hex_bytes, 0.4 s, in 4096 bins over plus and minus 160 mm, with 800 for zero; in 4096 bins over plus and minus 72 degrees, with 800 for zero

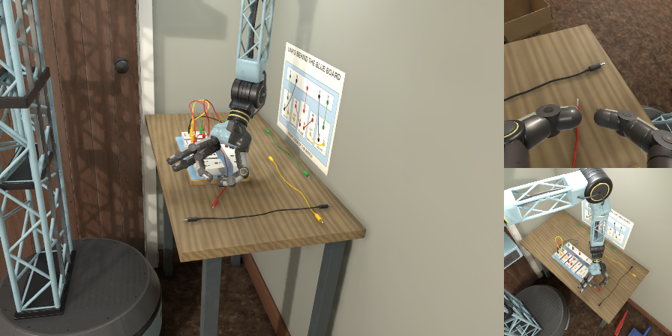R -57 550 1010, -27 74 -61, -96 -16 24, 13, tips 0 -20 158, 30 124 157, 0 17 160, -30 122 160. Camera 616, 4 44 90, 100 -8 0

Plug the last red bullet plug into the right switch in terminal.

71E77595482183D7E2E8D800800800800800800800800800800800800
